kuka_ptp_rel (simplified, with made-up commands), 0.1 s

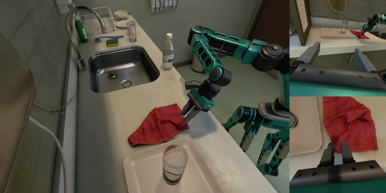R joints 71 110 -73 133 -118 80 83, 308 -508 71, 31 -44 -84, -82 -57 0, 24. L joints 24 46 -11 120 109 -53 138, 431 115 179, 30 -95 -11, -95 -30 -5, 94. Torso joints 225. Camera 748 -523 592, -68 -25 -69, -30 95 -5

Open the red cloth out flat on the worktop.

R: PTP_REL {A1 -1.14, A2 -1.23, A3 -1.34, A4 0.11, A5 -2.07, A6 0.11, A7 3.62}
